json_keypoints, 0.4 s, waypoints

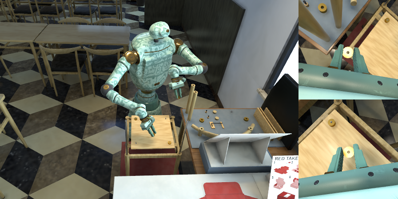R 573 -325 808, 52 24 -82, 44 -90 2, 25. L 452 -8 939, 51 -4 -86, -7 -100 0, 23. Base. Camera 1354 -957 1976, -62 45 -65, 56 83 5
{"right": {"points": [510.9, -353.9, 906.3, 563.3, -305.2, 807.4, 583.2, -345.3, 808.3]}, "left": {"points": [391.4, -3.4, 1042.0, 450.6, -29.5, 938.6, 453.7, 13.6, 938.6]}, "base": [0.0, 0.0, 0.000]}

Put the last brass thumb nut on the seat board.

{"right": {"points": [511.8, -354.7, 890.0, 569.6, -316.9, 791.4, 578.5, -334.9, 791.8]}, "left": {"points": [392.5, -5.1, 1026.4, 452.5, -19.7, 922.9, 454.0, 0.7, 923.0]}, "base": [0.0, 0.0, -0.001]}
